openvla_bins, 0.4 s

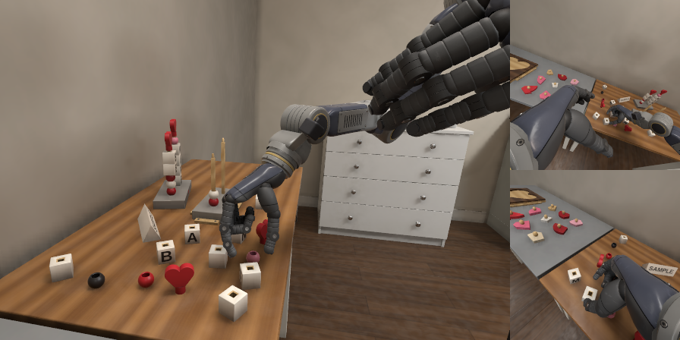R -8 123 490, 5 99 -14, -98 3 -18, 27, tips 15 17 124, 15 76 125, 6 43 74, -10 40 66, -21 39 59. L 154 -71 261, -23 35 91, 95 -12 29, 96, tips 15 12 123, 21 -106 124, 4 -106 125, -13 -107 122, -28 -104 102. Base. Camera 321, 2 -96 -28

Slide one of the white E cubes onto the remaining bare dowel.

127 150 134 128 128 128 73 128 128 128 128 128 128 128 128 128 128 128 128 128 128 128 128 128 128 128 128 128 255 128 128 128 128 128 128 128 128 128 128 128 128 128 128 128 128 128 128
